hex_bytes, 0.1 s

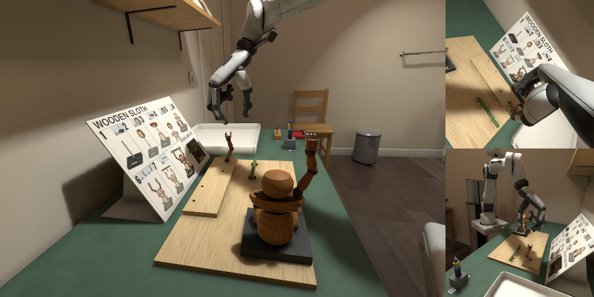R 29 148 694, 16 98 8, -97 17 -16, 48, tips 21 31 176, 34 101 178, 9 101 178, -14 57 94, -30 55 85. Camera 360, -2 35 94, 100 6 0

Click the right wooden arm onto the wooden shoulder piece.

74183F8907F380186FA42800800800800800800800800800800800800800800800
